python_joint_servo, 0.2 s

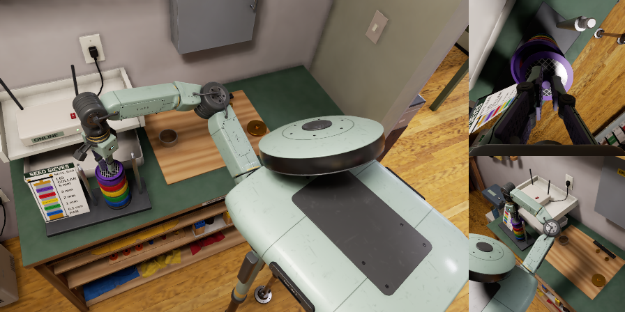R joints 14 115 -74 91 -63 104 -21, 612 296 1053, -1 0 -100, -96 -27 1, 10. Torso joints 618. Base. Camera -50 462 1975, 40 -44 -80, -64 -76 11
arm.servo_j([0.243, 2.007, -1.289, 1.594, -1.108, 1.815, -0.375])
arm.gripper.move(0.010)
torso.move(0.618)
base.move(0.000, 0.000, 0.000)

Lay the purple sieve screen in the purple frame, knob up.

arm.servo_j([0.240, 1.998, -1.304, 1.577, -1.130, 1.808, -0.400])
arm.gripper.move(0.007)
